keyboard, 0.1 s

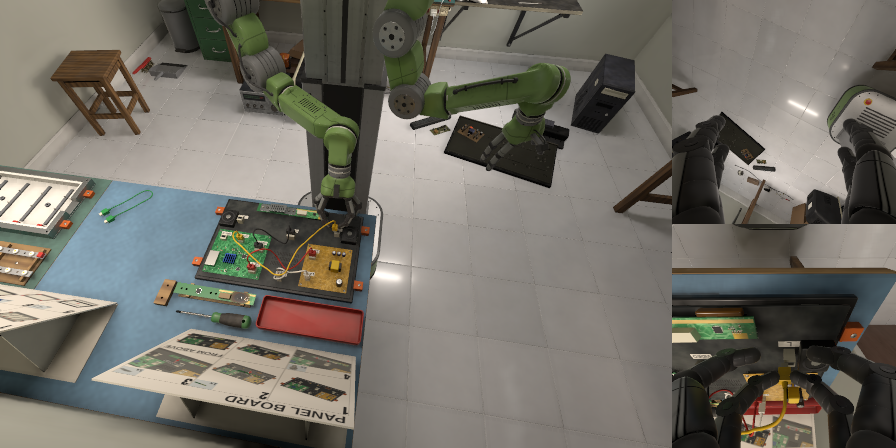R 7 771 518, -5 91 -41, 99 -1 -13, 44, tips 18 -30 130, 18 30 131, -18 14 144, -18 -13 144. L 516 650 674, 22 96 14, -95 25 -20, 126, tips 18 74 147, 18 -74 147, -18 -74 147, -18 74 147. Base. Camera 825, 1 83 55, 100 -1 0

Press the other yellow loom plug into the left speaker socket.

R> r4 x1 L> s1
